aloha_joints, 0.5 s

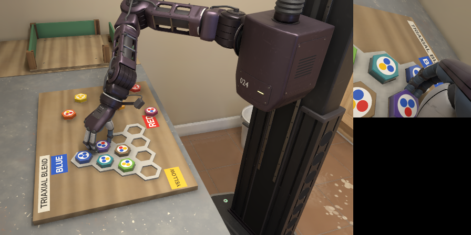R joints 95 58 -119 116 44 -46 67, 493 -188 38, 0 0 -100, 97 23 0, 35, tips 13 15 105, 20 62 105, 5 62 105, -8 36 47, -18 35 43. Torso joints 609. Base. Camera 722 500 632, -47 -67 -57, -83 55 5
[1.666, 1.016, -2.081, 2.032, 0.763, -0.795, 1.177, 0.44, 0.013, 0.015, 0.105, 0.020, 0.062, 0.105, 0.005, 0.062, 0.105, -0.008, 0.036, 0.047, -0.018, 0.035, 0.043, 0.609, 0.000, 0.000, 0.000]

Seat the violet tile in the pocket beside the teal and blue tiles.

[1.661, 1.016, -2.081, 2.029, 0.758, -0.792, 1.178, 0.50, 0.013, 0.011, 0.105, 0.020, 0.066, 0.105, 0.005, 0.067, 0.105, -0.008, 0.035, 0.048, -0.018, 0.035, 0.043, 0.609, 0.000, 0.000, 0.000]
